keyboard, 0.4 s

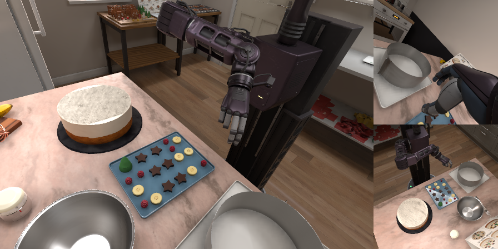R 157 341 364, -4 96 -26, -25 -27 -93, 52, tips 13 6 105, 20 70 105, 5 70 105, -8 33 56, -18 33 50. Base. Camera 527, 7 66 75, 99 -11 0

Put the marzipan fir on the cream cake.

> a77 r13 w45 i6 e9 l2 x19 thumb 1 12 0 index -1 -4 0 middle 0 -4 -1 ring 0 1 0 little 0 0 -1
